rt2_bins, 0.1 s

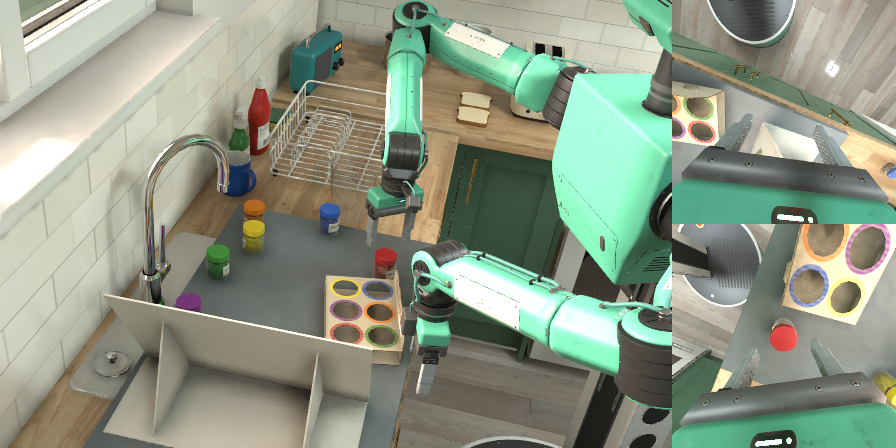R 444 -219 132, 1 1 -100, 97 23 1, 76. L 507 199 164, 1 0 -100, 20 98 0, 90. Base. Camera 935 1098 1071, -23 -81 -55, -97 21 9

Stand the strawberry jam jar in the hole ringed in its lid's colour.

0 128 128 122 128 128 128 79 128 128 128 128 128 128 46 128 128 128
